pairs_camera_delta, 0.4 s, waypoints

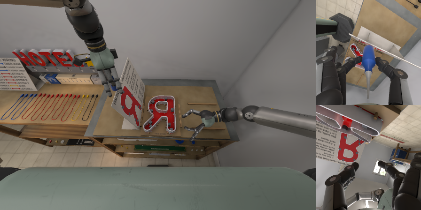R 160 97 614, -93 22 30, 16 96 -21, 46, tips 0 -33 144, 23 103 129, 0 31 147, -23 100 132. L -204 -114 489, 1 56 83, -34 -78 53, 28, tips 0 25 145, 23 -80 145, 0 -21 147, -23 -78 145. Base. Head 0 55. Camera 729, 0 -57 -82

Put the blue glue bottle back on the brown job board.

R: position x=-2 y=+0 z=+0 rotation rx=+0.0 ry=+0.1 rz=-0.1 thumb thumb_x=+0 thumb_y=+0 thumb_z=+0 index index_x=+0 index_y=+0 index_z=+0 middle middle_x=+0 middle_y=+0 middle_z=+0 ring ring_x=+0 ring_y=+4 ring_z=-4 | L: position x=-108 y=+23 z=+57 rotation rx=-0.1 ry=-0.1 rz=+0.4 grip=-14 thumb thumb_x=+0 thumb_y=-8 thumb_z=-2 index index_x=+0 index_y=+0 index_z=+0 middle middle_x=+0 middle_y=+14 middle_z=-4 ring ring_x=+0 ring_y=-1 ring_z=+0 | base forward=+0 left=+0 turn_left=+0.0
